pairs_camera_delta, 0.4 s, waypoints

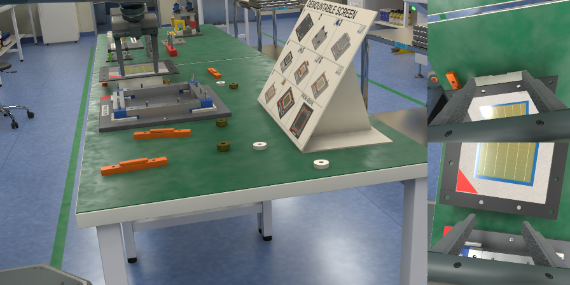R -226 -221 1617, 2 83 56, 98 -13 15, 89. L -283 -313 1895, 12 99 8, 98 -13 15, 89. Base. Camera 385, -7 -94 -33

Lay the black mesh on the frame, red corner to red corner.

R: position x=+1 y=+27 z=+13 | L: position x=+3 y=+29 z=+7 | base forward=+0 left=+0 turn_left=+0.0
